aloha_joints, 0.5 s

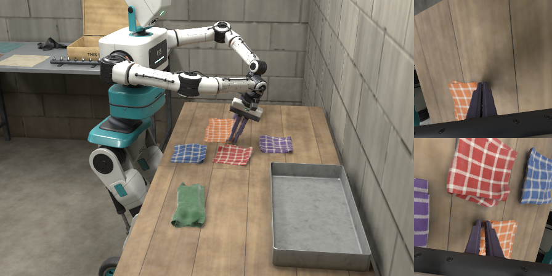R joints 84 2 -95 48 101 -99 -54, 489 -51 19, -35 -6 -93, -92 -16 36, 10. L joints 98 33 -117 80 119 -82 -40, 443 194 20, -36 -7 -93, 92 16 -36, 1. Torso joints 334. Base. Camera 914 -1910 876, -25 88 -41, 96 28 0
[1.710, 0.568, -2.047, 1.402, 2.069, -1.427, -0.703, 0.01, 1.460, 0.041, -1.649, 0.834, 1.757, -1.734, -0.946, 0.08, 0.334, 0.000, 0.000, 0.000]

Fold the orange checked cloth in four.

[1.759, 0.605, -2.063, 1.516, 1.939, -1.315, -0.611, 0.13, 1.502, 0.122, -1.686, 1.014, 1.716, -1.585, -0.863, 0.13, 0.333, 0.000, 0.000, 0.000]
